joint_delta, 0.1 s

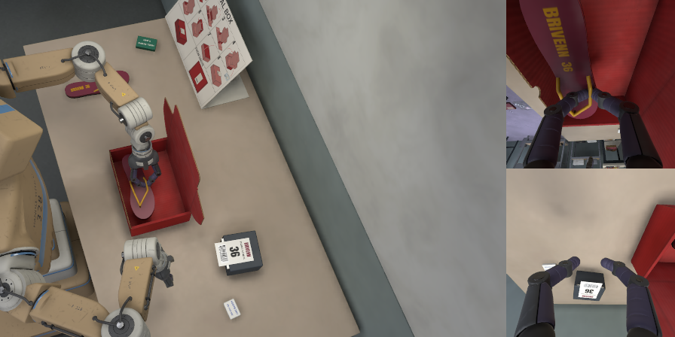R joints 120 43 -117 123 -70 -1 77, 397 -285 154, 25 1 -97, -1 100 0, 32, tips 0 -25 146, 0 24 146. L joints 91 9 -94 82 -66 6 -17, 414 10 97, 0 -35 -94, 100 -2 1, 0, tips 0 7 146, 0 -8 146. Torso joints 469. Base. Camera 234 -586 1760, 29 30 -91, 93 -32 19

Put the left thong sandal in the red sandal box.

R500500500500500500500499t500500500i500500500 L466493477473529485463500t500473483i500538473
